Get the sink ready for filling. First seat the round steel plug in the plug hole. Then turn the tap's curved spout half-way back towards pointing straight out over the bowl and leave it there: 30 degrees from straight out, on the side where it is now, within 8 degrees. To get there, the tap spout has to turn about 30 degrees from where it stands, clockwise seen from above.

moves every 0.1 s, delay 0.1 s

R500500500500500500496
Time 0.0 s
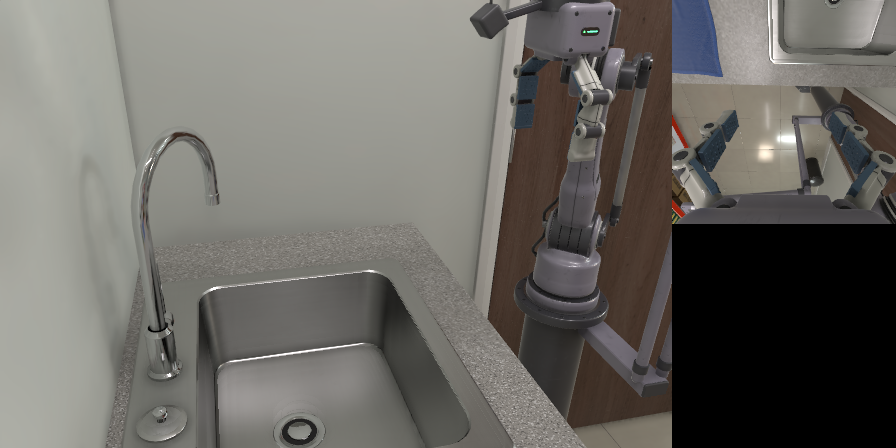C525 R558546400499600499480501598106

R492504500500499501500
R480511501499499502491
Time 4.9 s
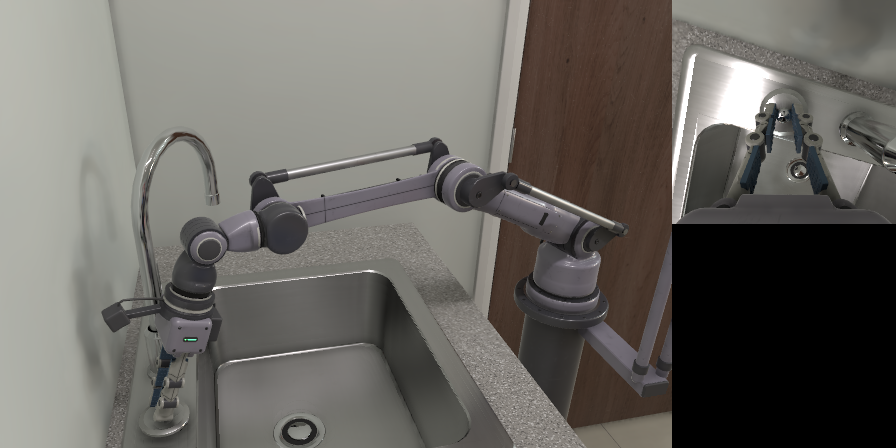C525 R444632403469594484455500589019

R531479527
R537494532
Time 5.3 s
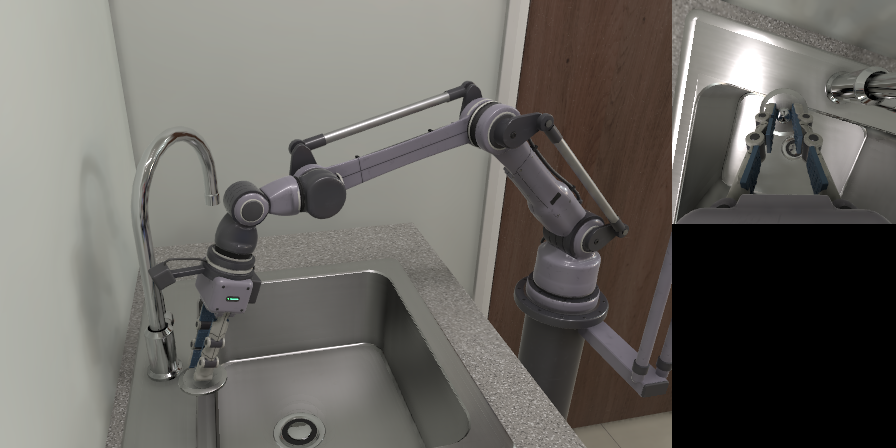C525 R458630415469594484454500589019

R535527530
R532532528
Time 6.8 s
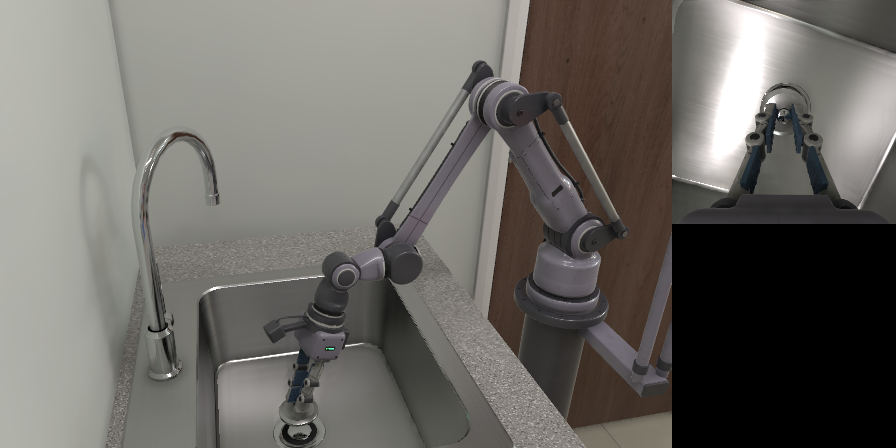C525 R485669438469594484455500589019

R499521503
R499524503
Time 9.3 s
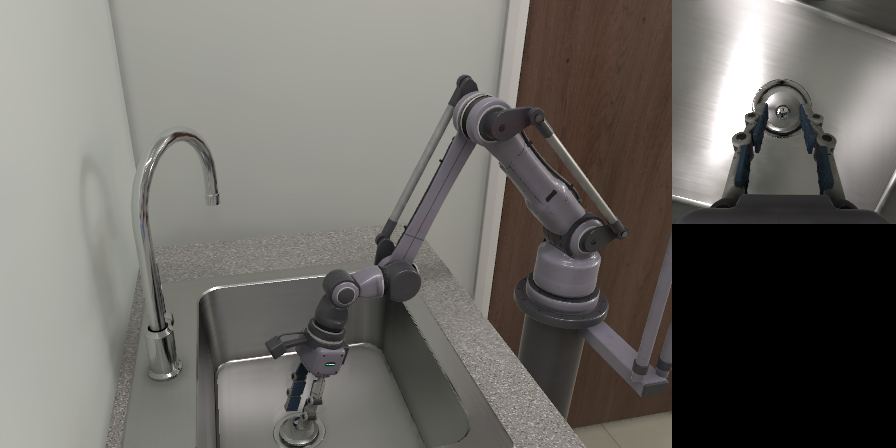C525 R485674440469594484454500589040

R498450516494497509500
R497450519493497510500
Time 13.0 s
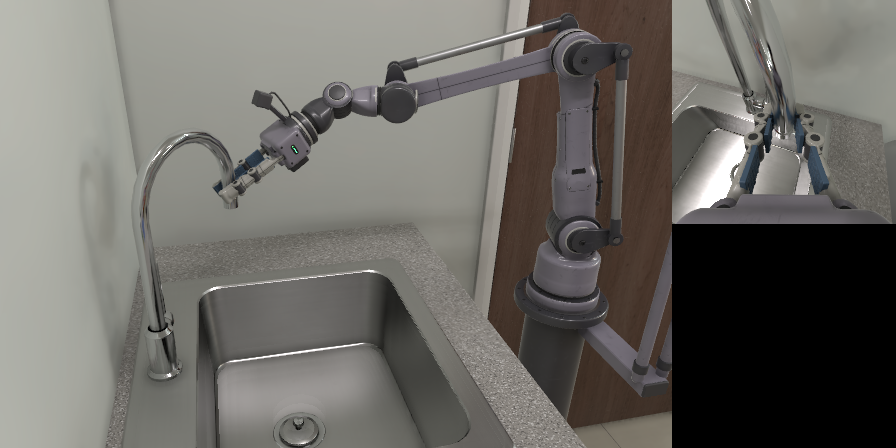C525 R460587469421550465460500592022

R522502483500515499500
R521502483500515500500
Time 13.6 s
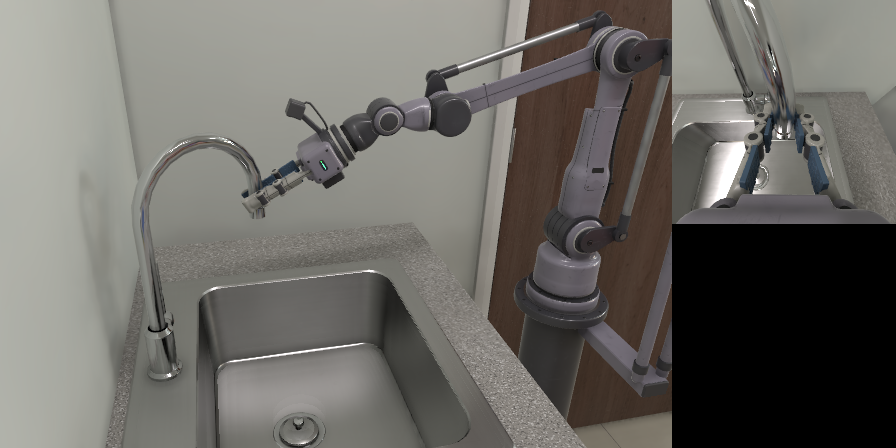C525 R470587460414549488486500599022

hold
hold
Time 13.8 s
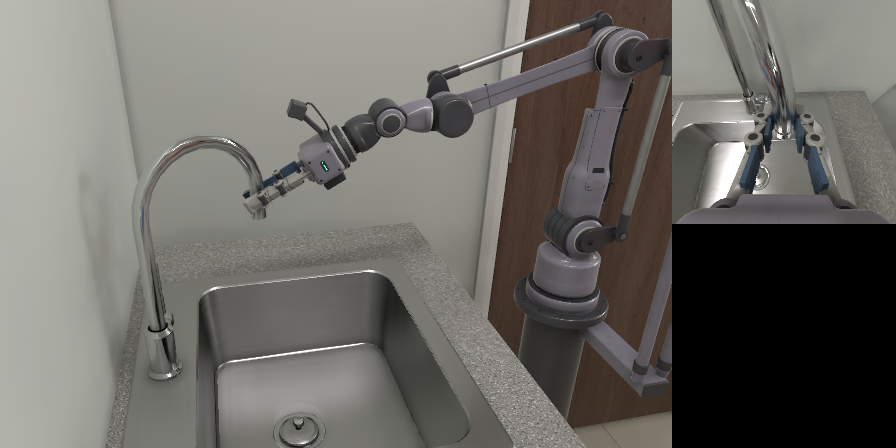C525 R470587460414549488486500599022

R501502500500499499528
hold
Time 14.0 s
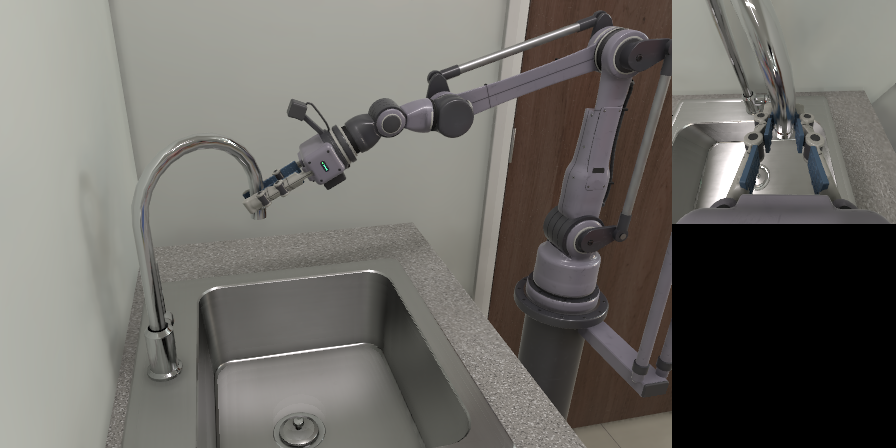C525 R470587460414549488486500599022

hold
hold
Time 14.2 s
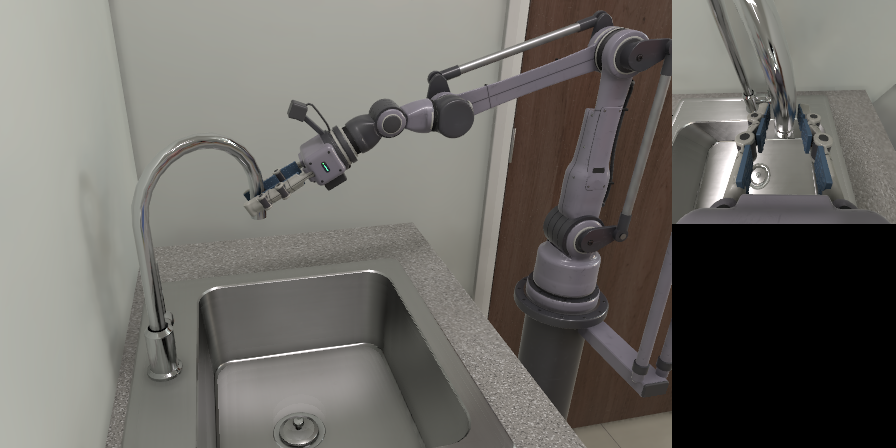C525 R470587460414550487485500599050

R500500501500500500511
R508497502
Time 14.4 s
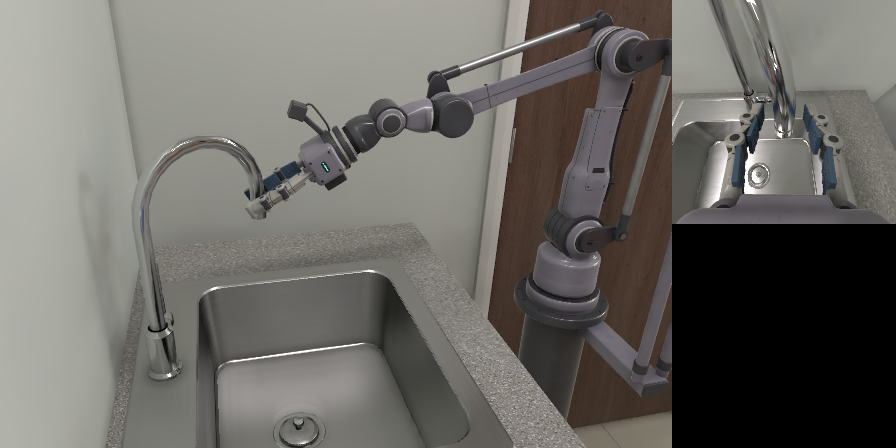C525 R470587460414550487485500599060

R520494503500500500520
R532492505
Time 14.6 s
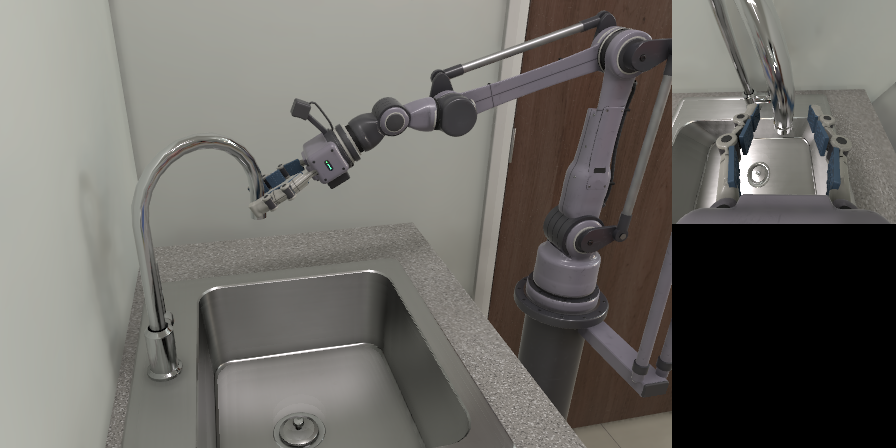C525 R476586461414550487485500599079

R540490506500500500526
R543488507
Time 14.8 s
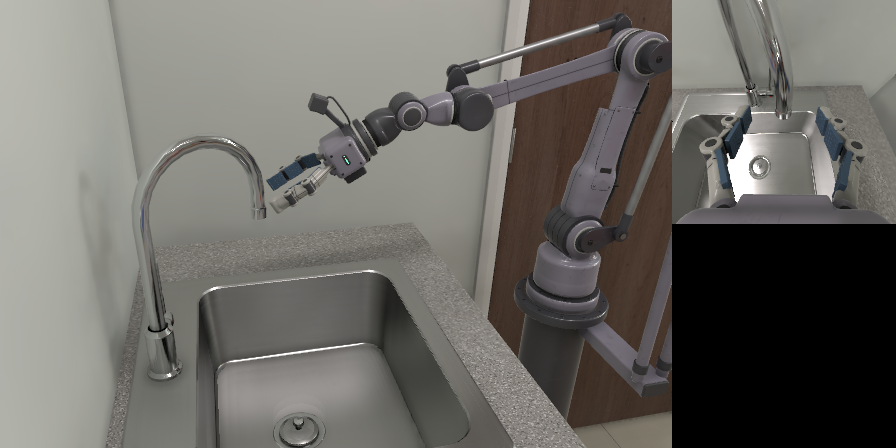C525 R485583462414550487485500599097

R542488506500500500516
R535491505
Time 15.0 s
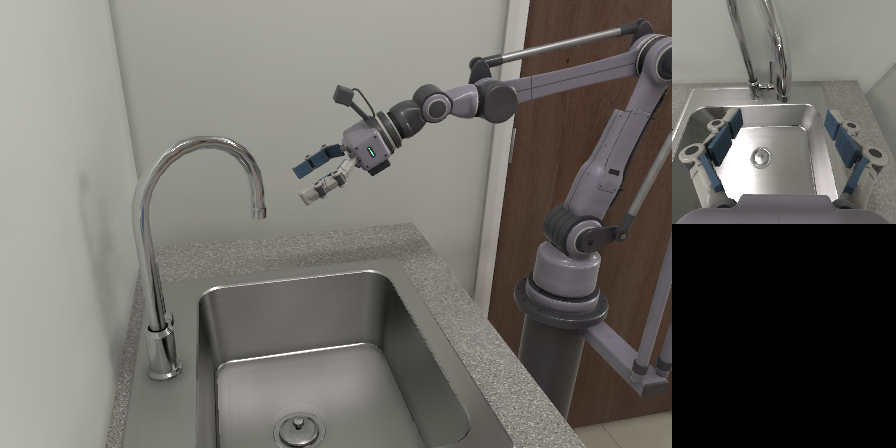C525 R492581463414550487485500599105

R525494504
R513496502
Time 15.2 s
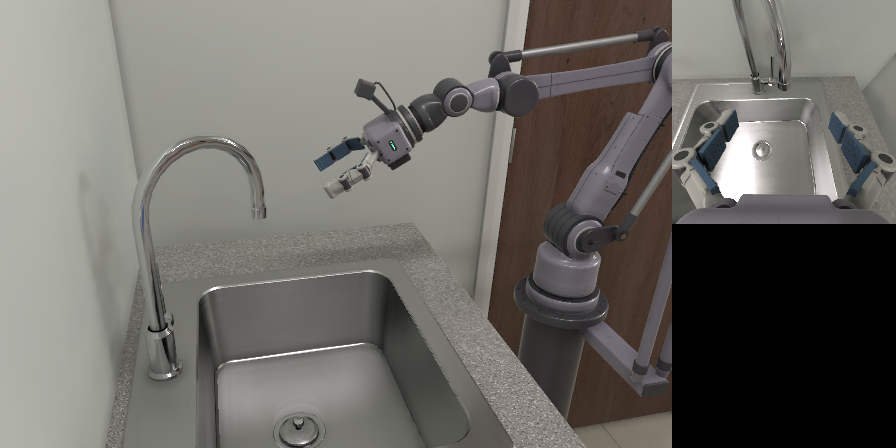C525 R498580464414550487485500599105

hold
R500500500
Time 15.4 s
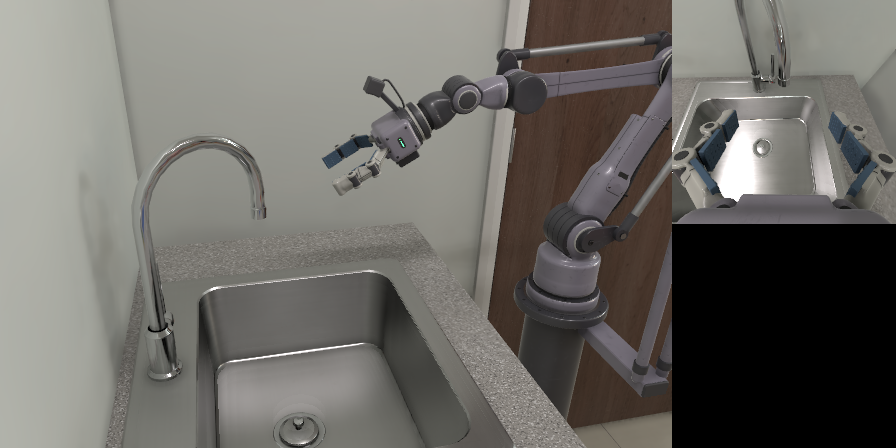C525 R499579464414550487485500599105

hold
hold
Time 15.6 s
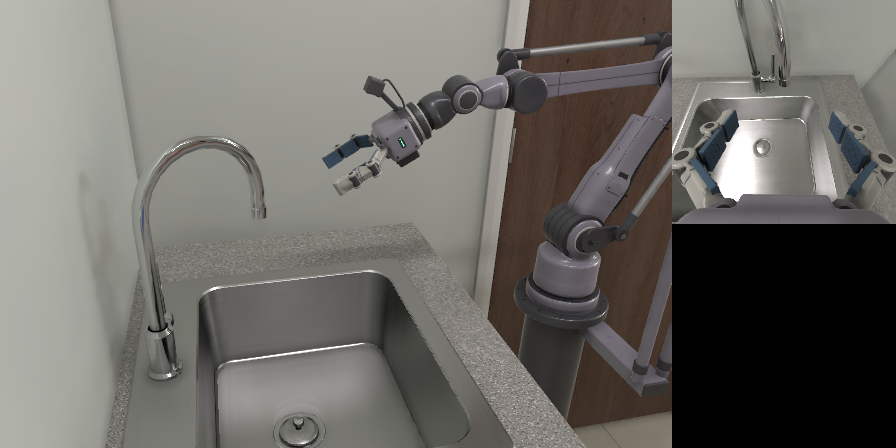C525 R499579464414550487485500599105

hold
hold
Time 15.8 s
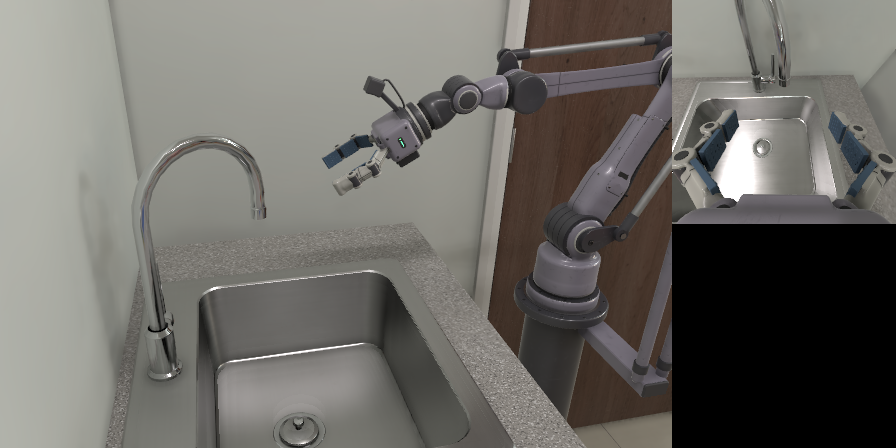C525 R499579464414550487485500599105

hold
hold
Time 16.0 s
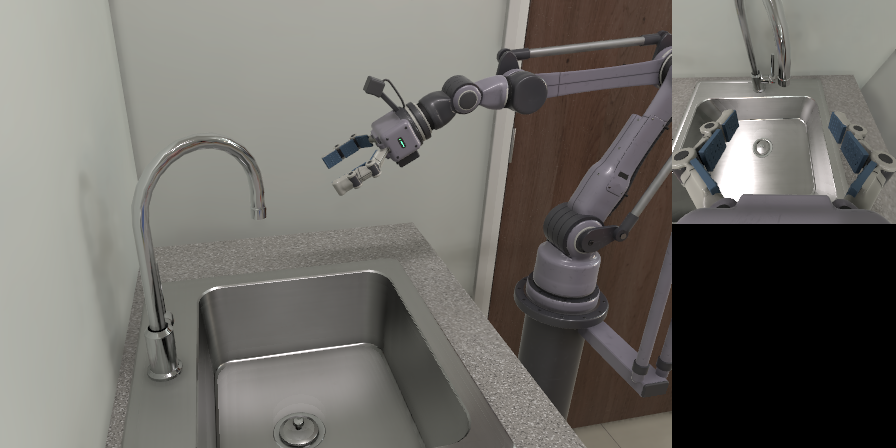C525 R499579464414550487485500599105

hold
hold
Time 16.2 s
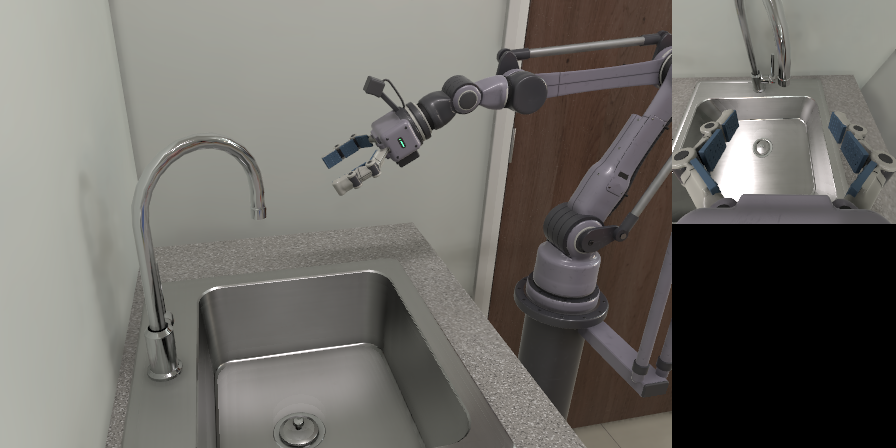C525 R499579464414550487485500599105

done
